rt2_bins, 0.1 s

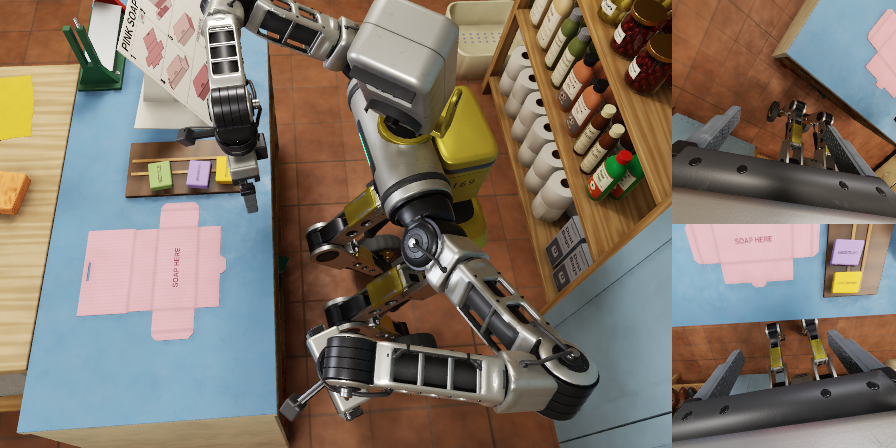R 341 4 240, 0 0 -100, 0 -100 0, 110. L 275 386 228, 6 -15 -99, 21 -96 16, 110. Base. Camera 340 567 1121, -14 -44 -89, -97 24 3

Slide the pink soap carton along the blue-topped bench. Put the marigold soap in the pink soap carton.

0 128 128 128 128 128 128 0 136 130 122 118 129 141 0 128 128 128
